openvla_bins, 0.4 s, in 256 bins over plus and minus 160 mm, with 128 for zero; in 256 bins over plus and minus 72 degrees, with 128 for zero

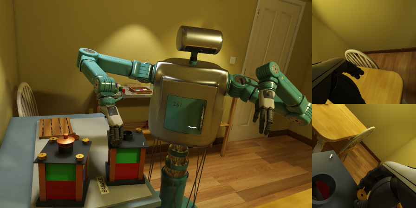R -161 144 854, -12 95 30, 50 32 -81, 18, tips 15 30 124, 24 63 125, 7 63 125. L 399 81 863, -11 95 29, 16 -27 95, 96, tips 15 12 123, 21 -106 124, 4 -106 125. Base. Camera 1384, 11 -95 -29

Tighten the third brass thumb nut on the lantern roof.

128 128 127 120 191 148 8 128 128 128 128 128 128 128 128 128 128 128 128 128 128 128 255 128 128 128 128 128 128 128 128 128 128 128 128
